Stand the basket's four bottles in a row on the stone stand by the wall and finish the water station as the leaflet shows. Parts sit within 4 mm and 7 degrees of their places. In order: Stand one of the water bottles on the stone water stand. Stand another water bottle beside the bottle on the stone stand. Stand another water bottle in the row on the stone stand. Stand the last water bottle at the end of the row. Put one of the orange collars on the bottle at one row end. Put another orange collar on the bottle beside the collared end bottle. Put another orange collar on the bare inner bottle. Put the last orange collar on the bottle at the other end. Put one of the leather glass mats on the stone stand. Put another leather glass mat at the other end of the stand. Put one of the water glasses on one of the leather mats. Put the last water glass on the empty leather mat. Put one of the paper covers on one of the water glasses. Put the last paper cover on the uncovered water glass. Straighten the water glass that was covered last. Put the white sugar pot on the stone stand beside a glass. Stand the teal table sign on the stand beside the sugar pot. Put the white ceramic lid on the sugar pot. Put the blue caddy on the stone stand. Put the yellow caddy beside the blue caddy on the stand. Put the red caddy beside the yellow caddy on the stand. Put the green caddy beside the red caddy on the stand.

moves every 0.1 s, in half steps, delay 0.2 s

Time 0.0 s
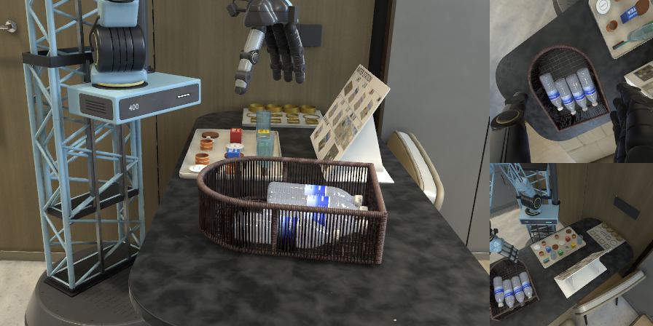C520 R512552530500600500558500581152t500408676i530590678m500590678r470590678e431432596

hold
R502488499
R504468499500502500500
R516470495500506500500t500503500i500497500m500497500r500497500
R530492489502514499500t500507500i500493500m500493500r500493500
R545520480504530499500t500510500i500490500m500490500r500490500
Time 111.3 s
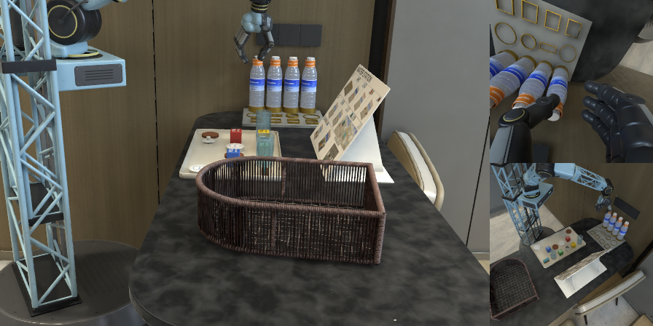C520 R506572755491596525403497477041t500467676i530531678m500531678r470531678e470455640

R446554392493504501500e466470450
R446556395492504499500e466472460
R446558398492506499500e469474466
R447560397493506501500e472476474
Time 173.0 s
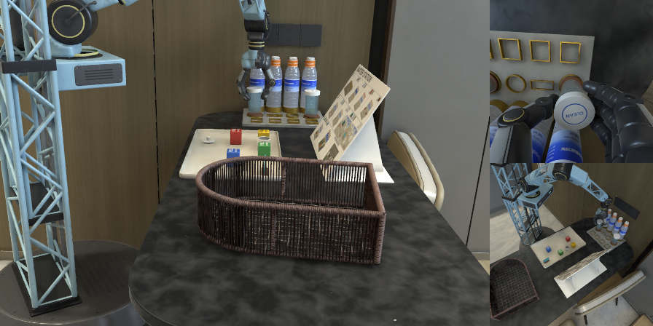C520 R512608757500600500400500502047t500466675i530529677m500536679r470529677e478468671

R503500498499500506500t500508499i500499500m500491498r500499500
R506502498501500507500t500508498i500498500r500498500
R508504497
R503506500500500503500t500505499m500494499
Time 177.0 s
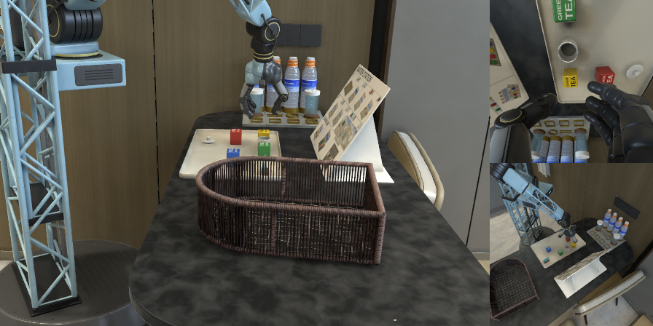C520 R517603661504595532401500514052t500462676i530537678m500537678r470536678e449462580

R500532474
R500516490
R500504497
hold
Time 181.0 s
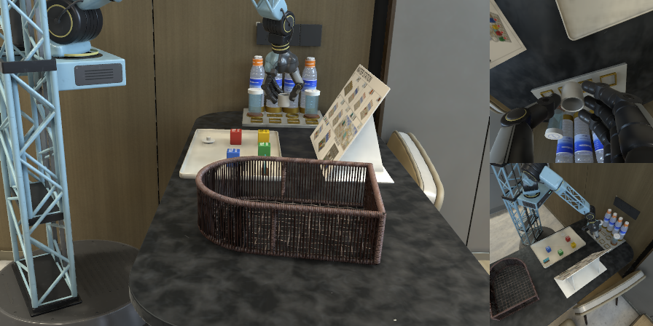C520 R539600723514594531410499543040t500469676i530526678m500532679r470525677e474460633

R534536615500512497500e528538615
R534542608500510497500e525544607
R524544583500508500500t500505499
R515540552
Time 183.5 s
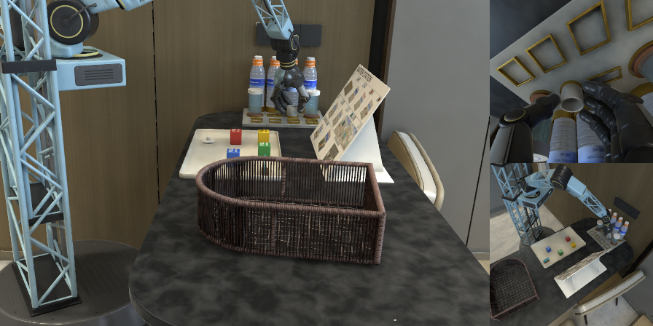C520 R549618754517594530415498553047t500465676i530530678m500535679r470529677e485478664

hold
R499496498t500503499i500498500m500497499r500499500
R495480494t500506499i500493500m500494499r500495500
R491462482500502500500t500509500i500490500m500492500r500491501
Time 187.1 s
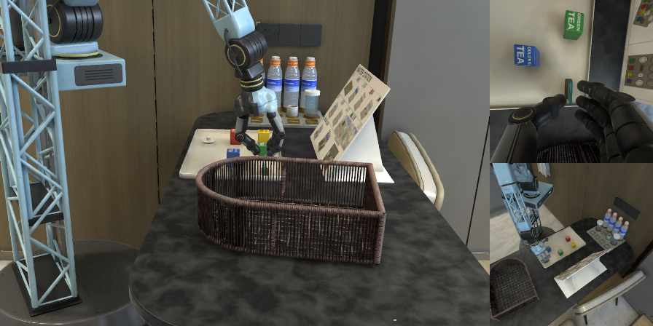C520 R514611594519597517598481498016t500479676i530519679m500518678r470518678e442445594

R502512506
R505524506
R508528507
R506524505
R504522505
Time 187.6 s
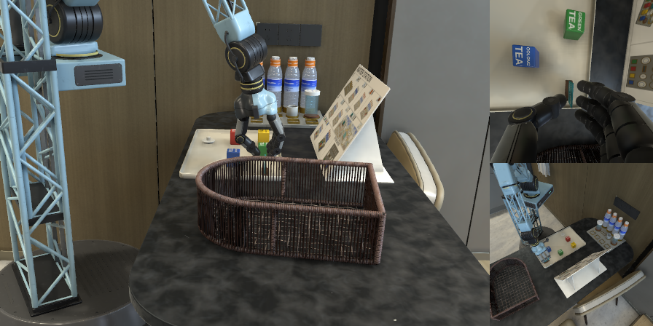C520 R515615595519597517598481498016t500479676i530519679m500518678r470518678e445447593

R502522503t500502500i500497500m500499501r500499501
R501514502t500505500i500494500m500496501r500496501
R501506502t500505500i500494499m500495500r500495500
R501502502t500505500i500494500m500494500r500494500
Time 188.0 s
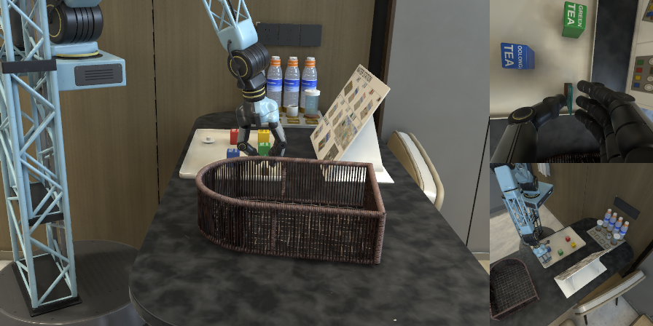C520 R516619596519597517598481498015t500480676i530517679m500518678r470518678e447450592

R500502500t500505500i500494500m500494500r500494500
Rt500505500i500495500m500494500r500494500
Rt500505500i500496500m500494500r500494500
Rt500502499i500498499m500498499r500498499
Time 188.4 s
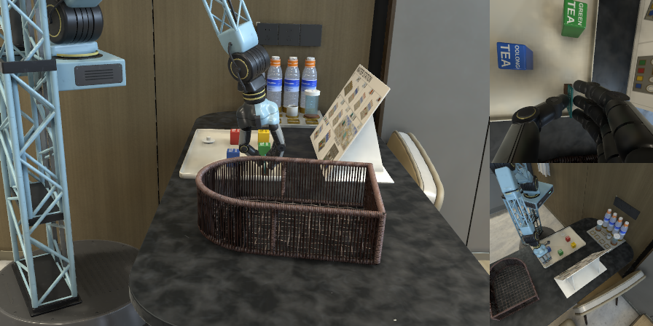C520 R516619596519597517598481498002t500486676i530510679m500511679r470511679e447451592

Rt500505497i500497498m500497498r500498498
R500498500t500509495i500495497m500496497r500496497
R500478503t500510496
R501454507i500495498m500495498
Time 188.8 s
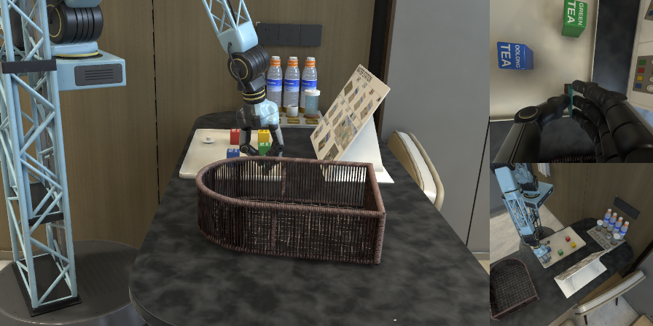C520 R516619596519597517598481498000t500487676i530508678m500509678r470509678e447451592

R503438523500498500500
R506436546502492499500
R511442580502482499500
R514450609502470499500
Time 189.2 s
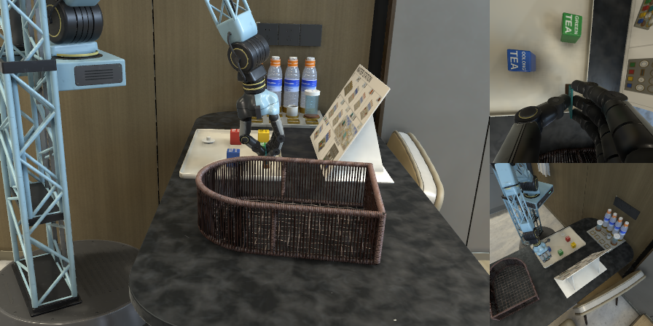C520 R517609600519597517598481499000t500488676i530508678m500509678r470509678e442443598

R516462625502464496500
R517468629504462495500
R515474627503460498500
R518480630503458498500
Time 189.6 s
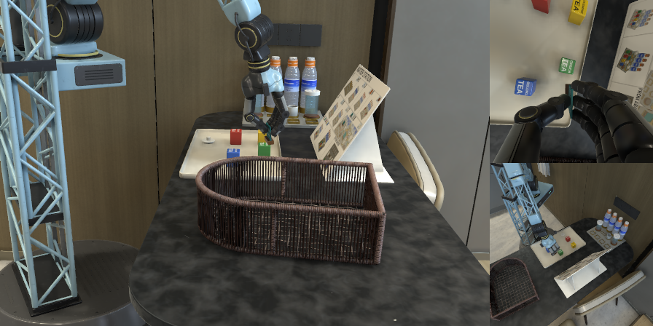C520 R520599626517596523595478523000t500488676i530508678m500509678r470509678e442437608

R518486633505460496500
R515488630506460498500
R517490629506460498500
R516494632506460498500
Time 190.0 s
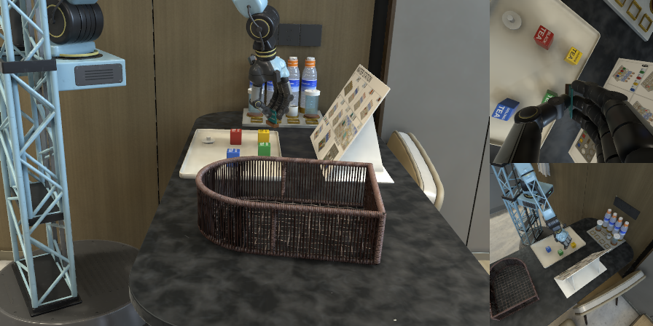C520 R523596650512595528585475547000t500488676i530508678m500509678r470509678e447438615

R518496633506460498500
R516498632506460498500
R516500632506460498500
R516504632506460498500
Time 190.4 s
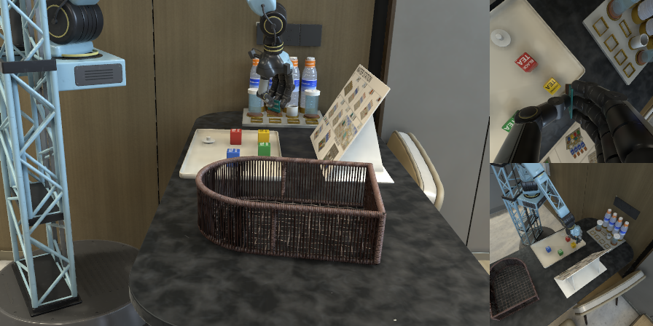C520 R526594678504594534567473569000t500488676i530508678m500509678r470509678e456443623

R515506633506462498500
R516508635504462499500
R515512633504460499500
R515518633506460501500
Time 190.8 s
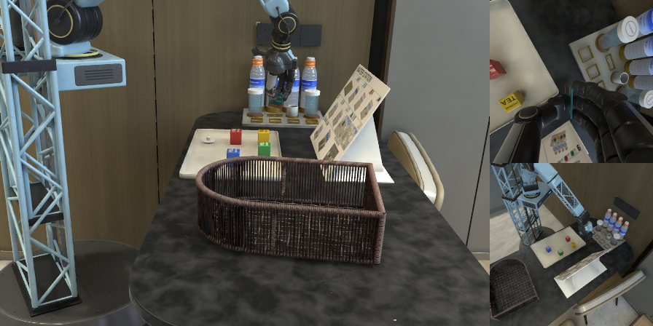C520 R529595707494593537545469584000t500488676i530508678m500509678r470509678e467452634

R514524631507460499500
R513530627507462499500
R509542619504470499500
R507552606503478500500
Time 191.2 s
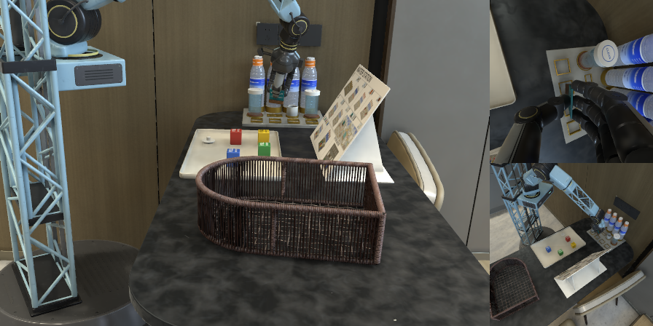C520 R532599734482591537518466592000t500488676i530508678m500509678r470509678e480467648

R500554571502486499500
R497548535
R497528510
R498512501
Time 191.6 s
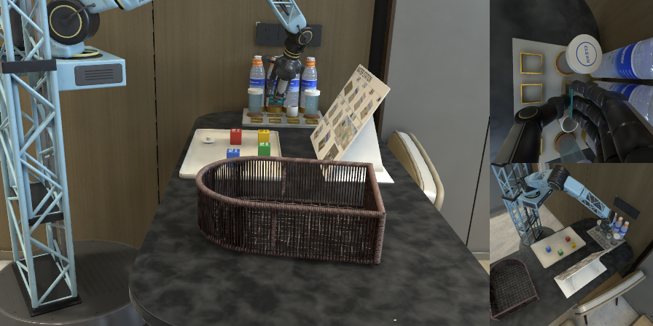C520 R533610754476591535504465594000t500488676i530508678m500509678r470509678e486480660

hold
R499500498
R500500500
hold
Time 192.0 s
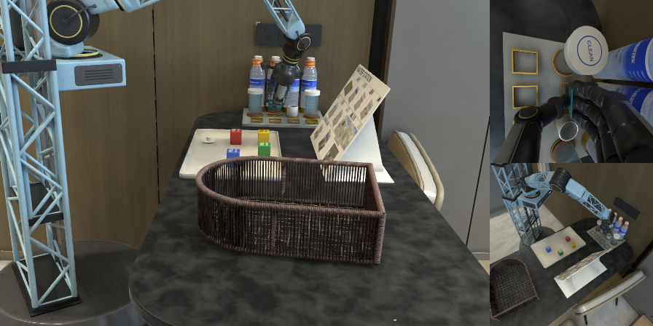C520 R533613754477591535504465593000t500488676i530508678m500509678r470509678e487481660

R500500500
R500504500497502500500
R498510501493502501500
R500512503490502500500
R500512500492502499500
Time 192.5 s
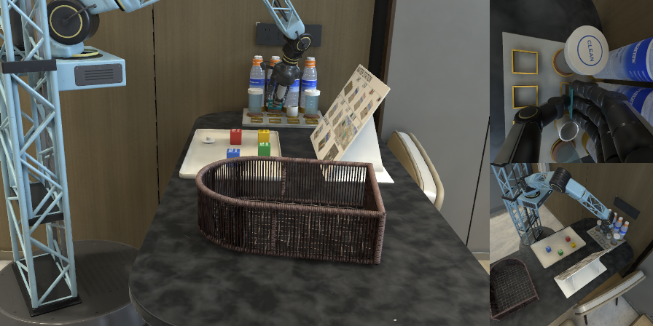C520 R533613754477591534505466594000t500488676i530508678m500509678r470509678e486481662

R504506495494502499500
R505502494497500500500
R505500496494500499500
R501500502493500498500
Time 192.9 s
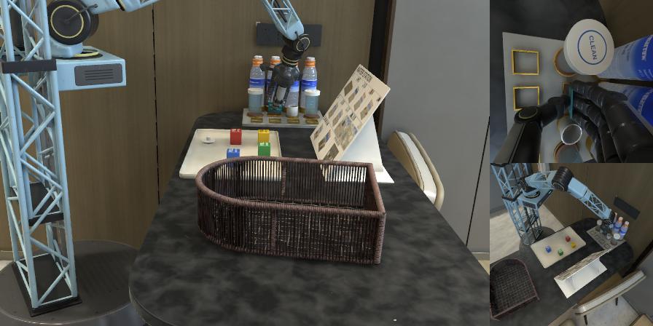C520 R533616754478593530506471595000t500488676i530508678m500509678r470509678e486481665

R499500506492500496500
R499500506491500495500
R498500504489500496500
R498500504490500497500
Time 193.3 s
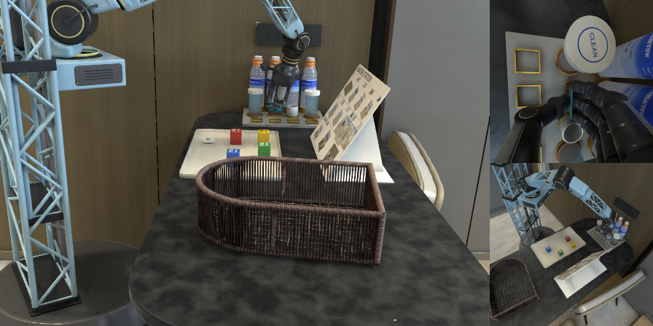C520 R533616754479594525505475597000t500488676i530508678m500509678r470509678e484480670

R499502506492500496500
R498502504492500496500
R495502506492500496500
R495502506492500496500t500507497i500497499m500496499r500497499
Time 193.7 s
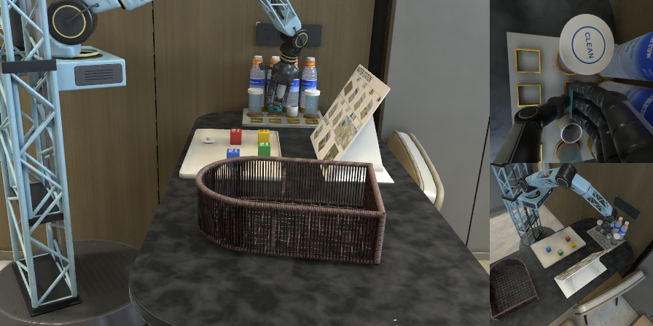C520 R533616755482596519505481598000t500488676i530508678m500509678r470509678e483478676

R496502505t500502499i500499500m500499500r500499500
R498500504496500498500t500499500i500501500m500501500r500501500
R500502500
R498500501t500499500r500501500
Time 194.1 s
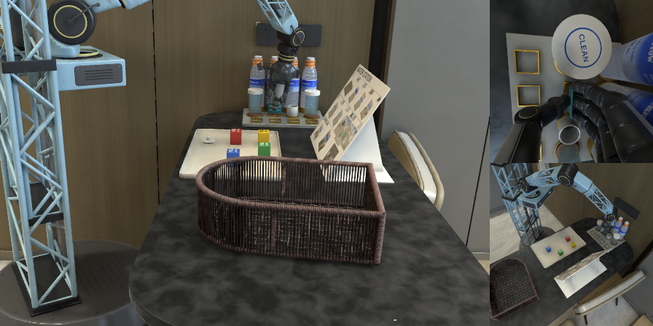C520 R532617756483597515505486599000t500487676i530509678m500510678r470510678e481477680

R499500498510500500500t500499500i500501500m500501500r500501500
R499498496518502501500t500497500i500503500m500503500r500503500
R501498494516504501500t500494500i500507500m500506500r500505500
R500498500507502499500t500495500r500505500
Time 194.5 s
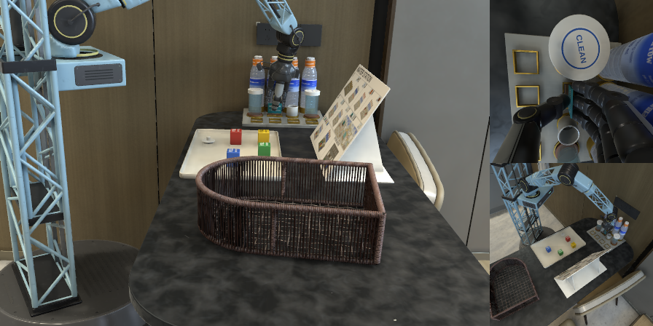C520 R532617756484597518505482598003t500485676i530510678m500511678r470511678e482477675

Rt500497500
hold
hold
hold
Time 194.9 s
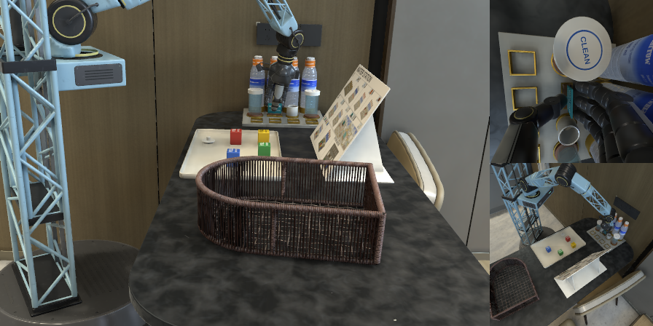C520 R532616756484596523506478597013t500481676i530516678m500517678r470516678e483477673

R505476494
R509450485t500499500i500502500m500501500r500502500
R508428478500502500500t500495500i500505500m500505500r500505500
R502422470499504498500t500492500i500508500m500508500r500508500
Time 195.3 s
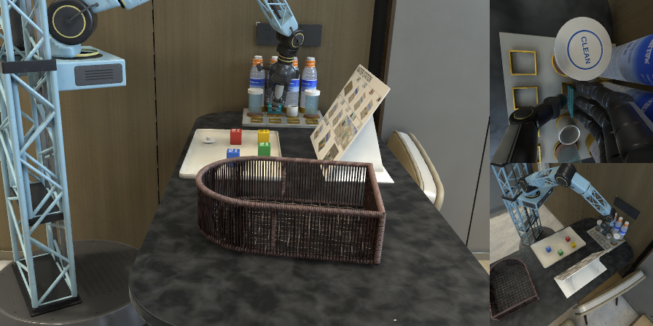C520 R533613755484596523506477597013t500481676i530517678m500517678r470517678e481474671

R489424453498514497500i500507500r500507500
R470432432496528495500m500505500e446410456
R452452413494542492500e437406442
R439468405490550490500e432410442
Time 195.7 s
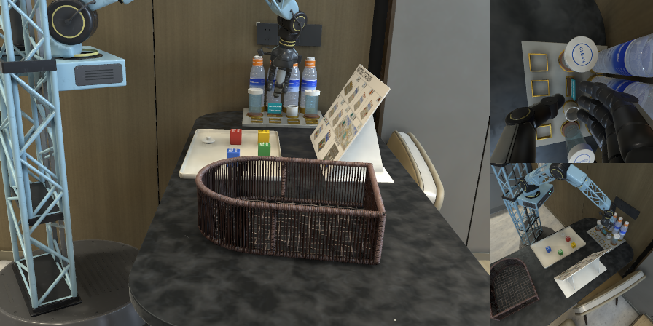C520 R532598747488597523513478597027t500474676i530524678m500524678r470524678e473458664

R429486403487554490500e421414473
R426496405487554490500
R424506409487554493500
R427510410485554494500
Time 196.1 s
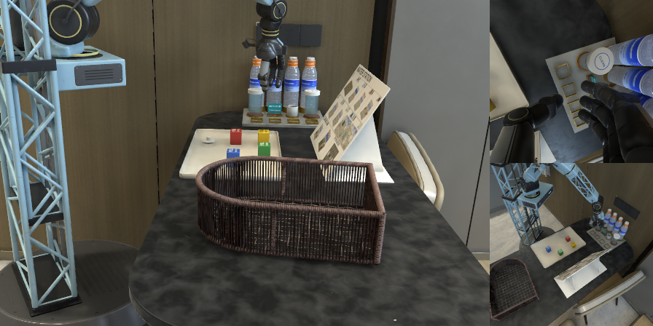C520 R519592727504598518546482587030t500473676i530525678m500526678r470525678e456440658

R431516414485552497500
R434518422485548497500
R438520427485544497500
R439524428484544499500
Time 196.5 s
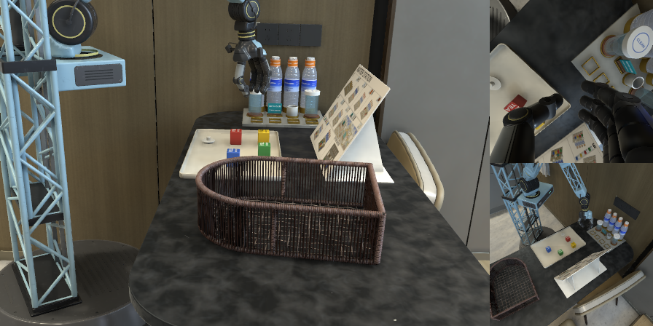C520 R504595708513599506575487564030t500473676i530525678m500526678r470525678e441429669

R439528428483546501500
R437536425483550501500
R432544419482554504500
R429552416482552504500
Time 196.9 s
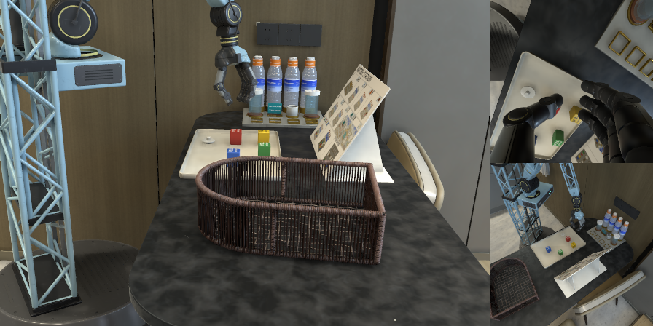C520 R491600692513599491593491537030t500473676i530525678m500526678r470525678e434428681

R433560418484546505500
R445558436488532504500
R466550460492516503500
R484536479496506501500
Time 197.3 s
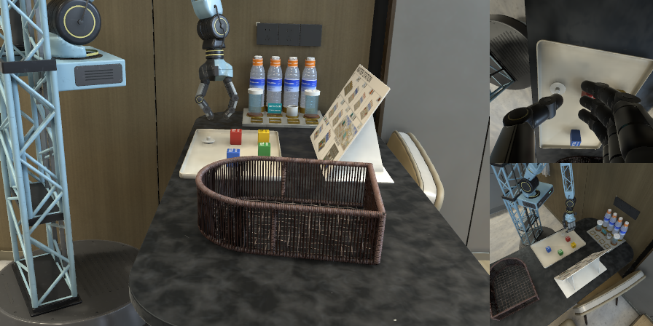C520 R476611674505597478600496502030t500473676i530525678m500526678r470525678e437435693

R494520492
hold
hold
R500500500
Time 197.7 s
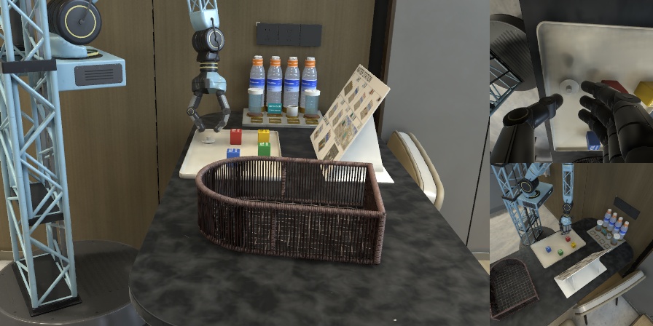C520 R473618670503597476600496498030t500473676i530525678m500526678r470525678e441439697

hold
hold
R498514494
R495528491
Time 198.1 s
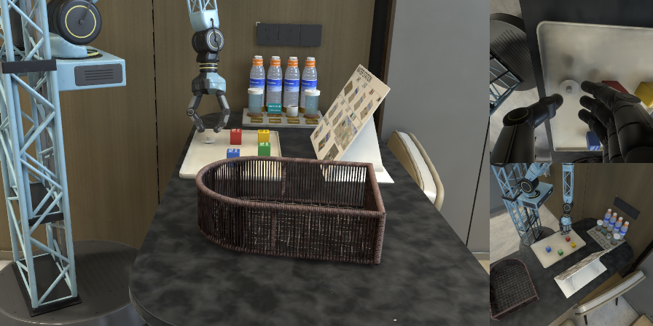C520 R473618670503597476600496498030t500473676i530525678m500526678r470525678e441439697

R498534494
R499528498t500502500i500498500m500498500r500498500
R500518500t500506500i500495500m500494500r500495500
Ri500495500r500495500
